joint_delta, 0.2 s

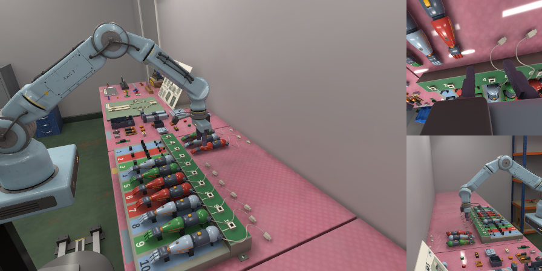R joints 1 50 -2 82 -14 57 -19, 659 -22 71, -1 0 -100, 1 -100 0, 48. Torso joints 513. Base. Camera 360 -822 492, 33 84 -44, 92 -38 -3

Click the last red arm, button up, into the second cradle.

R469559497386486562510501
